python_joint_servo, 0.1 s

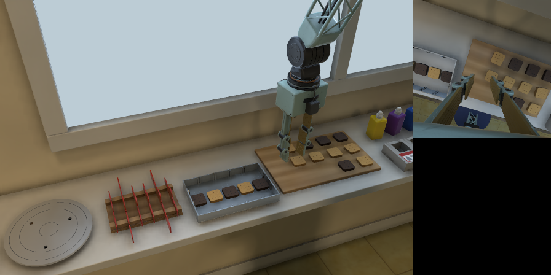R joints -7 38 116 1 26 -3, 706 79 79, 0 0 -100, 16 -99 0, 51. Torso joints 107. Camera -145 655 873, 76 -26 -60, -33 -94 -1
arm.servo_j([-0.114, 0.660, 2.026, 0.010, 0.457, -0.056])
arm.gripper.move(0.051)
torso.move(0.107)

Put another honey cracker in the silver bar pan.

arm.servo_j([-0.093, 0.666, 2.021, 0.012, 0.455, 0.070])
